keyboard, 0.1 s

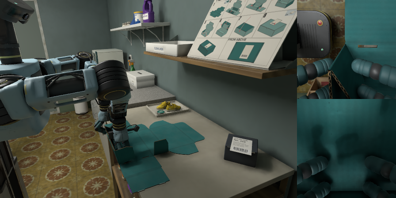R -145 524 752, 0 100 0, 38 0 -93, 41, tips 19 -29 113, 19 29 113, -19 29 113, -19 -28 113. L -228 480 869, 0 100 0, 93 0 38, 17, tips 19 13 109, 19 -20 110, -19 -22 109, -19 22 109. Base. Camera 1403, -1 33 95, 100 4 0

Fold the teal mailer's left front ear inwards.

R> z3 L> x5 thumb 0 -2 0
